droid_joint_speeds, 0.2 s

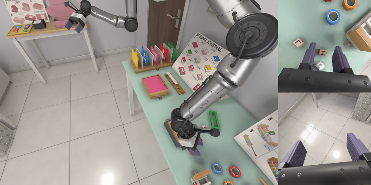R joints -6 1 23 121 48 -74 134, 446 -296 1081, 76 42 -50, 48 -88 -1, 94. L joints 7 69 -69 78 41 -60 -23, 168 654 844, -31 51 -80, 86 51 0, 40. Torso joints 572. Base. Camera 487 732 1431, -32 -61 -73, -88 47 -1

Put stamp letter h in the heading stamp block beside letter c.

[0.00, 0.00, 0.00, 0.00, 0.00, 0.00, 0.00, 0.00, 0.00, -0.13, 0.00, -0.23, -0.01, 0.10, -0.07, 0.64, 0.000, 0.000, 0.000, 0.00]
